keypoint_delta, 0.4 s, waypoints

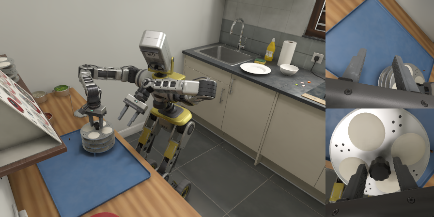R -336 775 1075, 0 100 0, -96 0 29, 46. L -162 660 956, -52 67 -52, -84 -31 44, 46. Base. Camera 931, 2 52 85, 100 -3 0

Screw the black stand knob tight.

R500500500489501560512501440 L500500500 B500500500
